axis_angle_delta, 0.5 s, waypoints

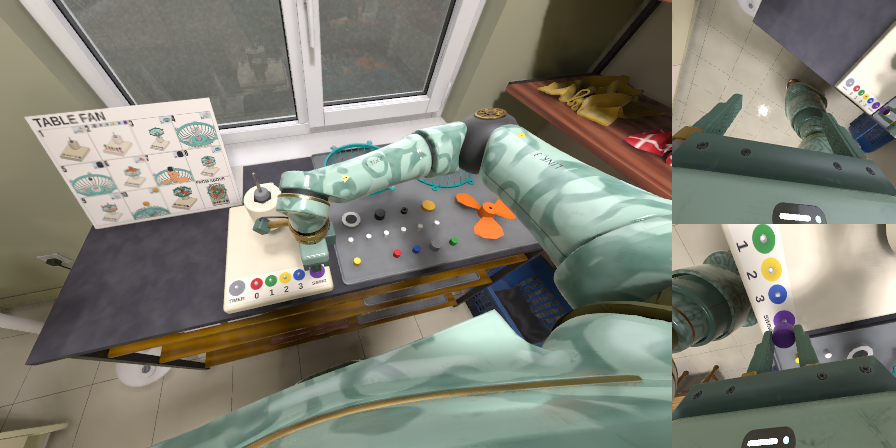R 374 -48 96, 0 1 -100, 100 -10 0, 28. L 304 417 388, 0 -1 -100, 28 -96 0, 110. Base. Head -18 55. Camera 146 -23 554, 55 -18 -82, -32 -95 0

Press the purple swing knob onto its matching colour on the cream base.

right position: 0.0 -0.2 -4.0; rotation: 0.27 -0.06 0.96 0.6; gripper: 0.0
left position: 0.0 0.0 0.0; rotation: -0.98 0.11 -0.18 0.2
base: 0.0 0.1 0.0
head: 0.4 0.0
